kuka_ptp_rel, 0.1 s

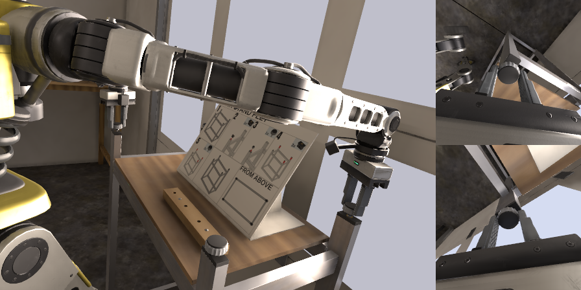R joints 77 72 -85 42 -87 82 23, 391 -664 119, 0 0 -100, 81 59 0, 38. L joints 85 35 -95 97 -95 83 138, 454 134 117, 1 0 -100, 97 -24 1, 38. Torso joints 396. Base. Camera -331 -621 421, 87 39 -30, 45 -88 14

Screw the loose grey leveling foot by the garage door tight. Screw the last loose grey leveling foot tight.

R: PTP_REL {A1 0.02, A2 -0.06, A3 -0.01, A4 -0.08, A5 -0.02, A6 0.01, A7 0.95}
R: GRIP(30.9)
L: PTP_REL {A1 0.02, A2 0.00, A3 -0.02, A4 0.01, A5 -0.01, A6 -0.02, A7 -0.92}
L: GRIP(31.0)
